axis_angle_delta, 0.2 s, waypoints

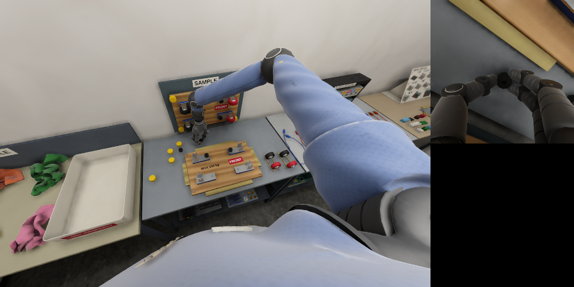R 820 -64 27, 1 0 -100, -55 83 -1, 17, tips 0 -19 175, 15 20 177, -15 21 177. Camera 132 -21 866, 59 -13 -79, -22 -98 0

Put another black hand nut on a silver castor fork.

position: -0.3 0.0 1.3; rotation: 0.03 0.03 1.00 2.0; gripper: 0.2; thumb: 0.0 0.8 -0.3; index: 0.0 -0.7 -0.2; middle: 0.0 -0.7 -0.2
